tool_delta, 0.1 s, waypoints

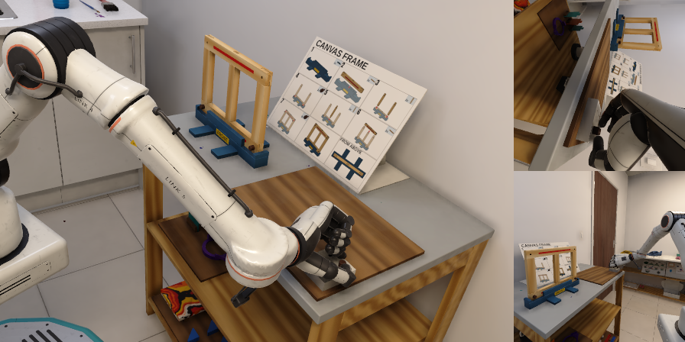R 245 633 713, 84 53 9, -8 -5 100, 9, tips 23 45 154, 25 89 157, 9 62 106, -14 57 94, -31 55 84. Base. Camera 671, 5 52 85, 99 -10 0

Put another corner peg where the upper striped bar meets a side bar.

R502500501500500501495t502504501i501495500m500501500r499500500l500500500 B500500500
